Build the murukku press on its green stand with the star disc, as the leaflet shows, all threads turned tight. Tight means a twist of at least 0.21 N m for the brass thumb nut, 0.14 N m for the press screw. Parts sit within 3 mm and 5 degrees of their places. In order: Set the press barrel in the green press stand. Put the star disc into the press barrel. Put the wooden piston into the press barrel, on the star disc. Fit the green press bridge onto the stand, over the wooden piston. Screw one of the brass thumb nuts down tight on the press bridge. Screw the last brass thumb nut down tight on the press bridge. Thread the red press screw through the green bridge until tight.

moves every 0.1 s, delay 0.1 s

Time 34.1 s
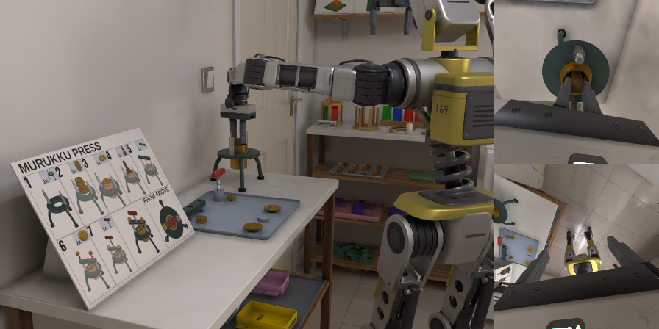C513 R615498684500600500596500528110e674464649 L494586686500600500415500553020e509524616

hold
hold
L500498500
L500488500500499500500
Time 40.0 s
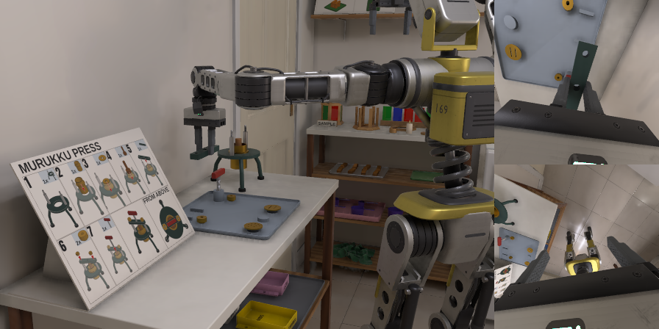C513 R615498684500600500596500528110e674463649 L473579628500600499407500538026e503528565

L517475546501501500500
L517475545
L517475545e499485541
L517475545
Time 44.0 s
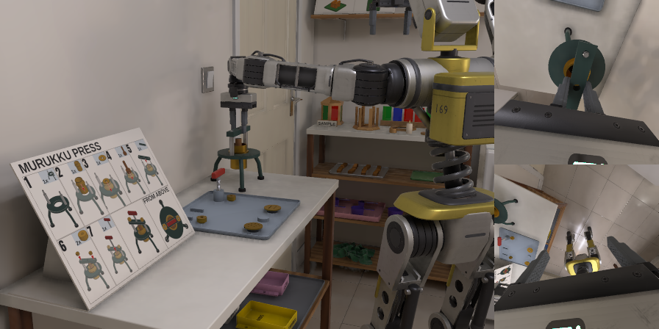C513 R615498684500600500596500528110e674463649 L494578686500600500408500540026e509522615

hold
hold
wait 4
L500501500500501500514
hold
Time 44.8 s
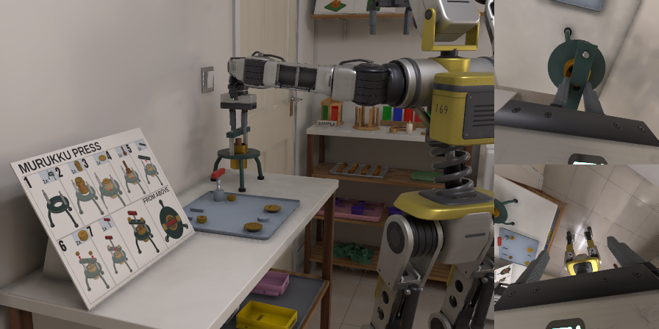C513 R615498684500600500596500528110e674463649 L494578686500600500408500540039e509523615

hold
hold
L500494500
L501482500
L501470500
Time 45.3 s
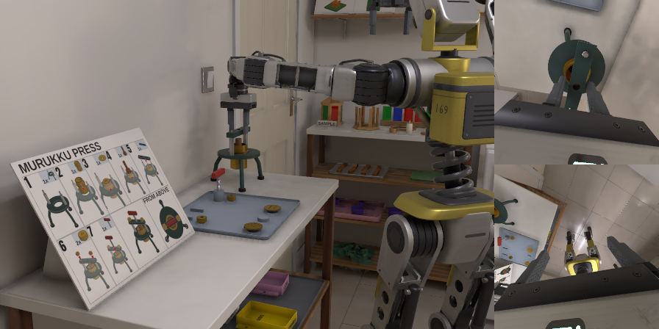C513 R615498684500600500596500528110e674463649 L494575686500600500409500541040e509521615

L500461499500499500500
L500462496500496500500
L499470490501492501500
L498481484501488501500
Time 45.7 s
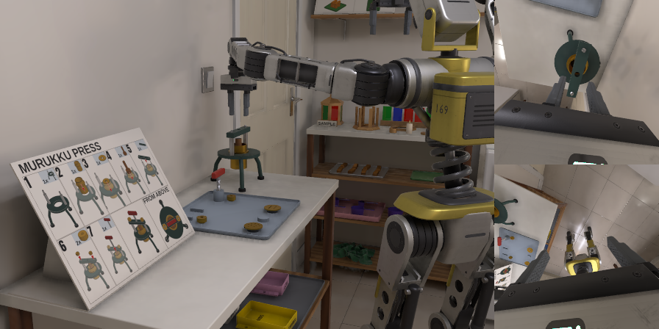C513 R615498685500600500596500528110e674463649 L494560684499600501406499535040e509516614

L498492482501485501500
L499499482500484501500
L499500482500485501500
L499500481501485501500
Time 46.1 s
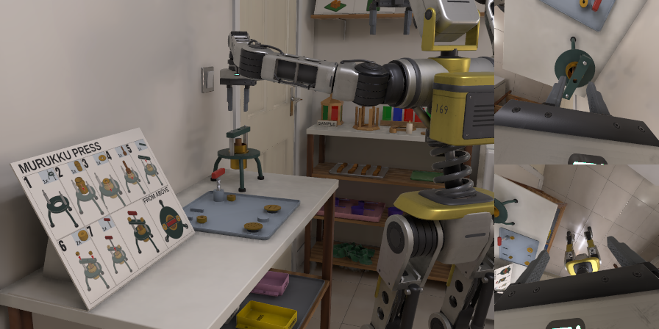C513 R615498685500600500596500528110e674463649 L494558676498600501401497513040e506516605

L498500481501484501500
L498500481501484500500
L499500482501485500500
L499500482501485501500
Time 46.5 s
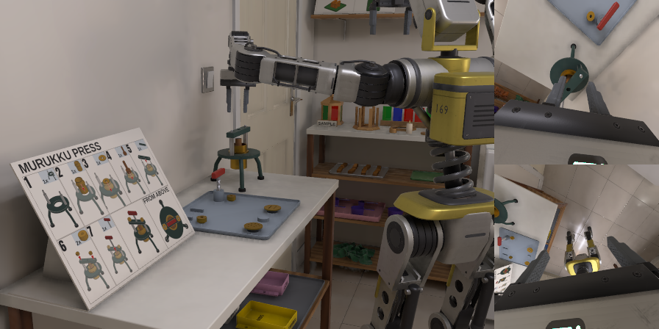C513 R615498684500600500596500528110e674463649 L493558668496600503401496490040e503517596

L499500481501485501500
L498500481501484501500
L498500481501484501500
L499500482501485500500
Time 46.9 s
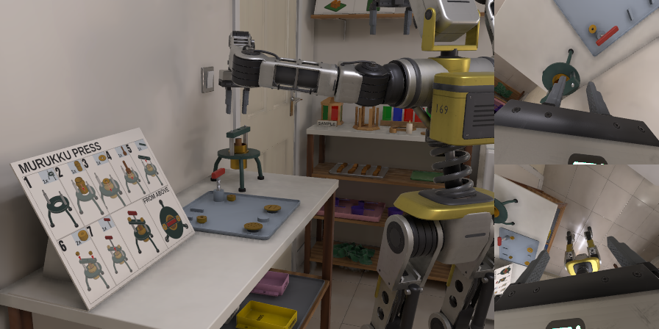C513 R615498684500600500596500528110e674463649 L492558660493600503406495467040e501519588

L499500481502485500500
L498500481502485501500
L498500481502485501500
L499500482501485500500
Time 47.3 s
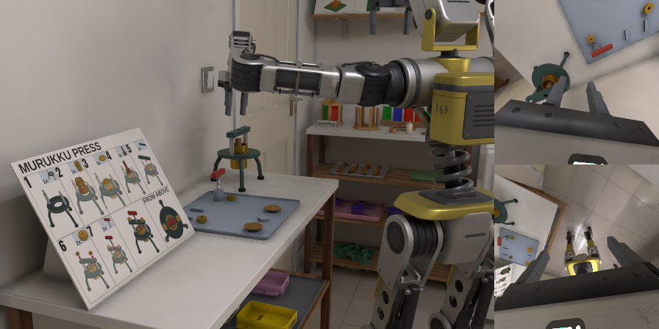C513 R615498684500600500596500528110e674463649 L492558652492600505416495446040e501522579

L499500482501484500500
L499500481502484500500
L499500481502485500500
L498500481502485501500
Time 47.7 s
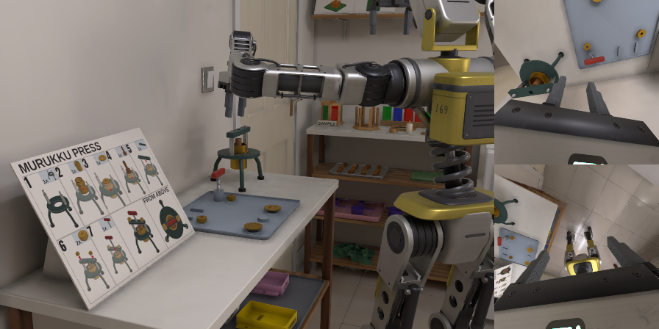C513 R615498684500600500596500528110e674463649 L491558644490599505431497428040e501524572

L498500482502485501500
L499503482502485500500
L499508481502485500500
L499519484502487500500
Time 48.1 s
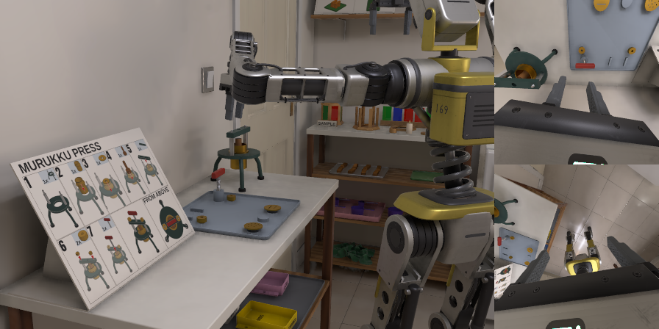C513 R615498684500600500596500528110e674463649 L491559636488599506449499414040e503527564

L499532490501492500500
L499542496500496500500
L500545499
L500544500
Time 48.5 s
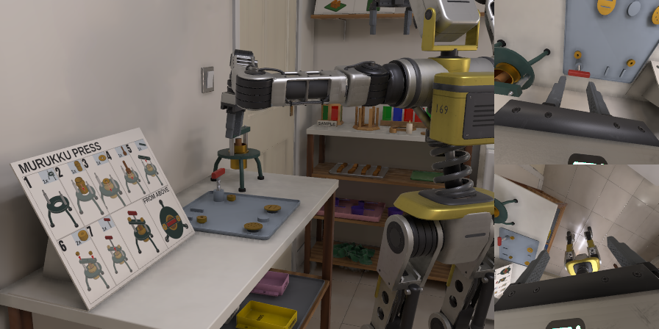C513 R615498684500600500596500528110e674463649 L490575633488599506456500410040e504529558

Re500500501 L500543500e501505498
L500544500
L500544501
L500544500
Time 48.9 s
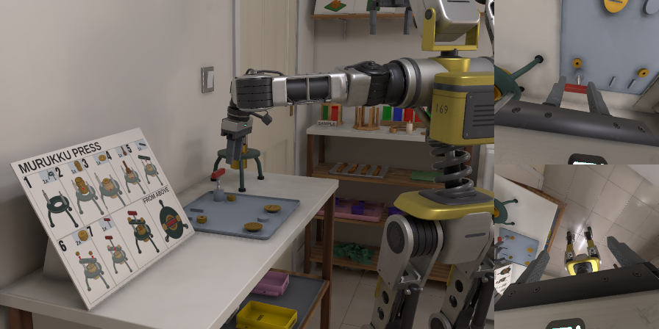C513 R615498684500600500596500528110e674463649 L490595633488599506456500410040e504530559

L499542501
L498537501
L498529501
L498518501
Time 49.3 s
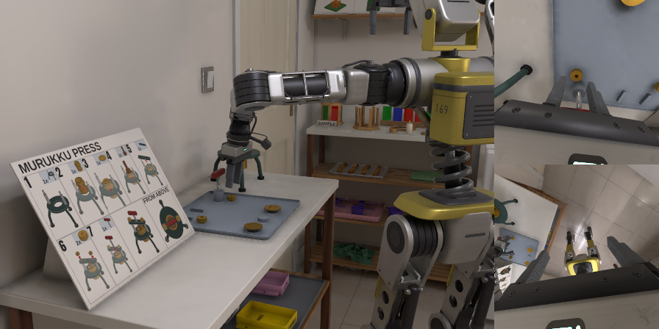C513 R615498684500600500596500528110e674463649 L490611633488599506456500410040e503530563

hold
L500501500
hold
hold
L500507500
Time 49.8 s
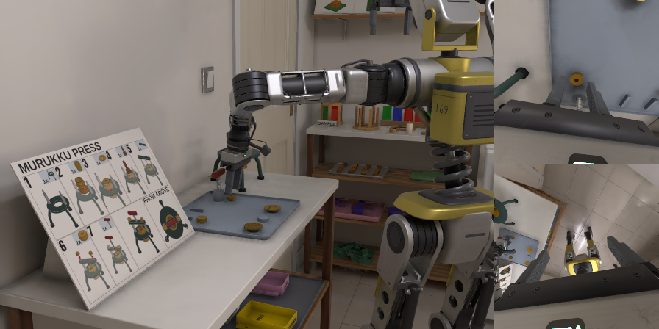C513 R615498684500600500596500528110e674463649 L489612634487599506456500410040e503530564

L499514500
L499515501
L499512502
L499507500
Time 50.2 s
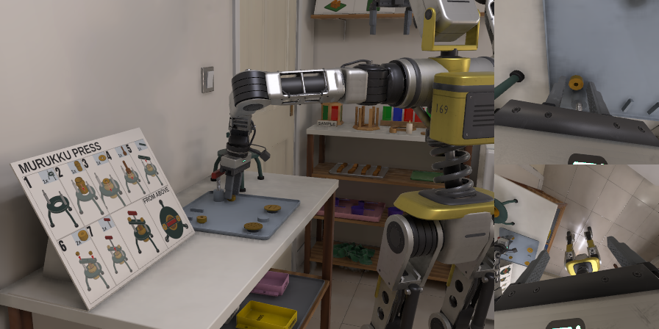C513 R615498684500600500596500528110e674463649 L489618634488599506456500410040e502530567

hold
L500500500
L500500500500500500460
hold
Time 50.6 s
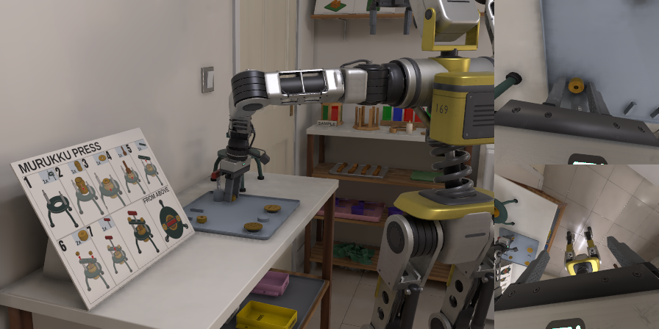C513 R615498684500600500596500528110e674463649 L489619634487599506456500410038e502530567

L500500500
hold
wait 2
L507498498
L513497496
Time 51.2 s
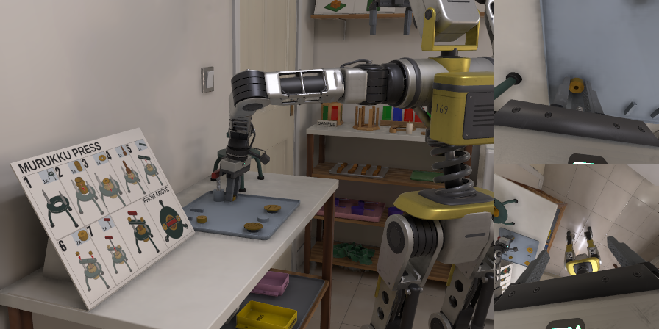C513 R615498684500600500596500528110e674463649 L489619634487599506456500410025e502530566

L514499495
L512502496
L507502498
L503501499
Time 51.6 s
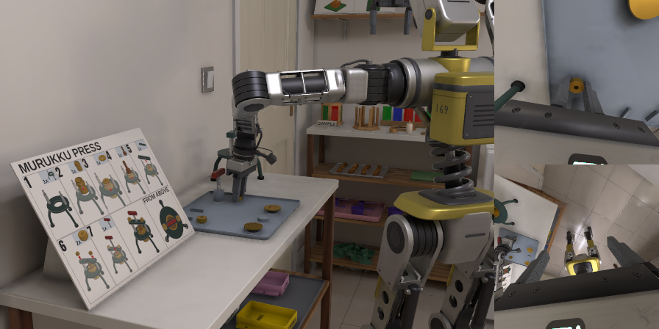C513 R615498684500600500596500528110e674463649 L495619632487599506456500410025e503530565

hold
hold
L500500500500500500513
hold
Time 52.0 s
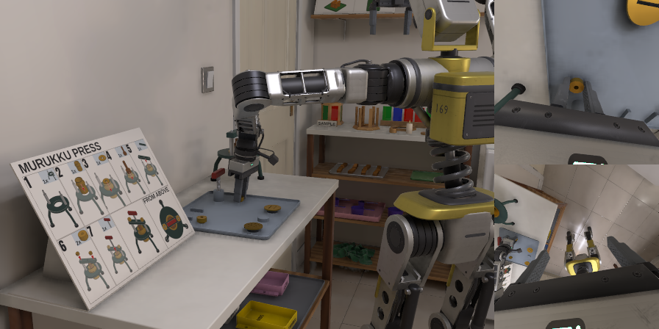C513 R615498684500600500596500528110e674463649 L495619632487599506456500410038e503530565

hold
hold
L500498500
L501491499
L502483499499500498500
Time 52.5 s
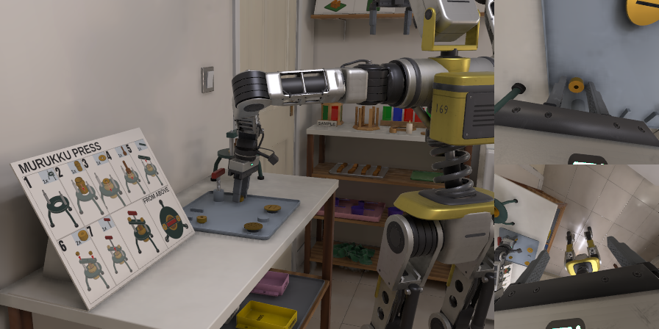C513 R615498685500600500596500528110e674463649 L495617632487599506456500410038e503530564

L503480498498500495500
L503482498496500492500
L503487499496500492500
L502490500497499494500
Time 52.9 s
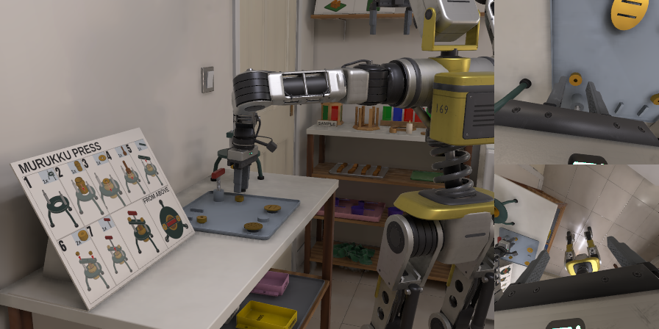C513 R615498684500600500596500528110e674463649 L497610631497600502456500410038e503530562

L500489500498492497500
L499486500499485499500
L497483501500481499500
L496483502500480500504
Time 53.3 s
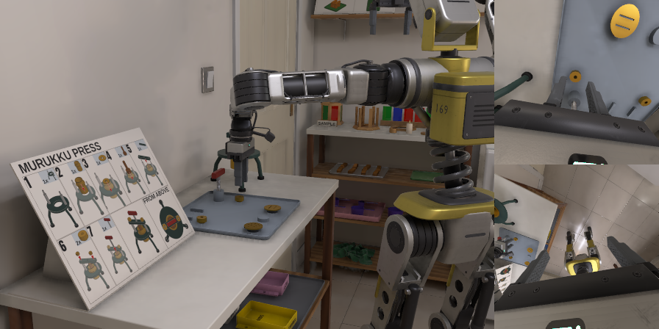C513 R615498684500600500596500528110e674463649 L496604631500600500473500404038e503530562

L496498502500481500500
L497516501500481500500
L498524501500481500500
L500521501500482500500
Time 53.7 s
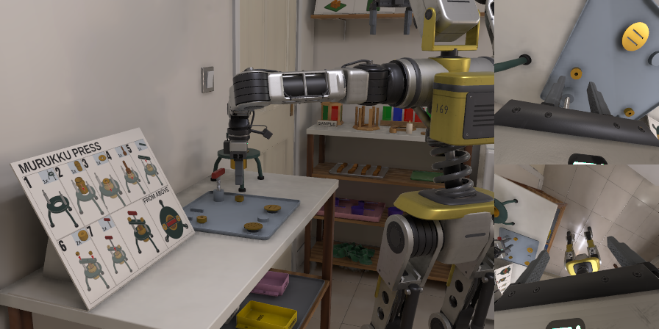C513 R615498684500600500596500528110e674463649 L495608632500600500502500400042e503530564

L500515500500488500500
L500511499
L500507500
hold
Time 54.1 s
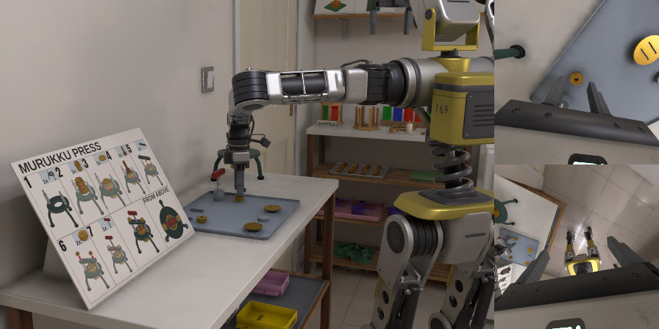C513 R615498684500600500596500528110e674463649 L495613632500600500513500401042e502530566

hold
L500499500
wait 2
L501507500
L501513500
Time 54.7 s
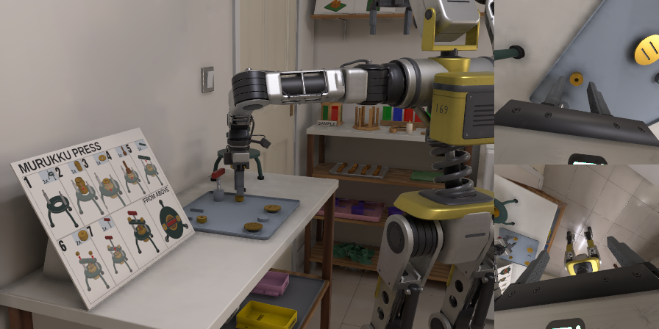C513 R615498684500600500596500528110e674463649 L495614632500600500513500401042e502530566

L500515500
L500513500
L501508500
hold
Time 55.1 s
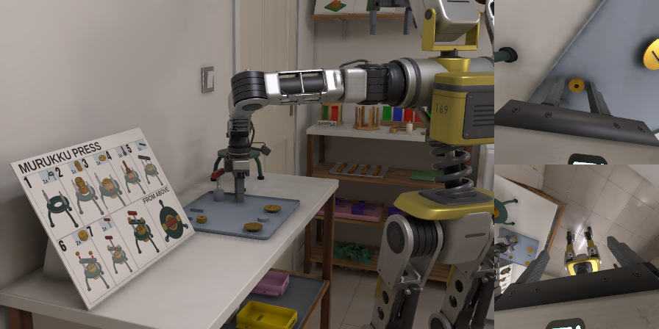C513 R615498684500600500596500528110e674463649 L495619632500600500513500401042e502530568

hold
L500500500500499500460
L500500500500499500460
L500500500500500500472
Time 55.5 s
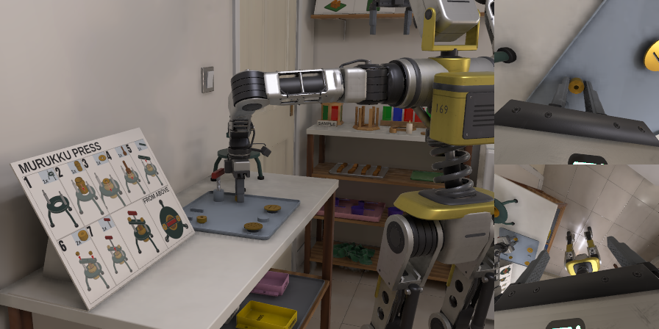C513 R615498684500600500596500528110e674463649 L495619632500600500513500401026e502530568

hold
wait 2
L500488500500497500500
L499475500500494500500
L500462500501491500500
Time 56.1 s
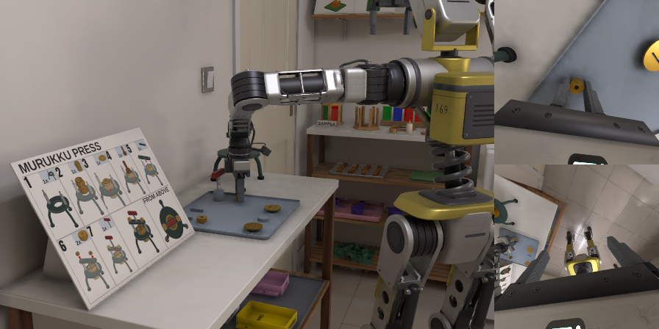C513 R615498685500600500596500528110e674463649 L495616632500600500516500401026e502530566

L500454501500489500500
L501449503500489500500
L501449507500489500500
L501452516500488500500
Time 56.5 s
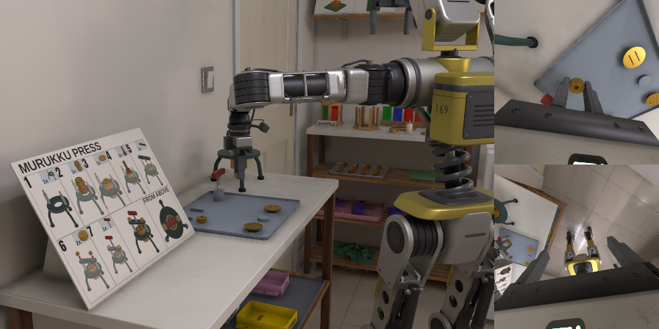C513 R615498684500600500596500528110e674463649 L495596633500600501531501405026e503529562

L502456526499488499500
L503464536499488499500
L503471543500488500500
L504477547500489500500e498487547
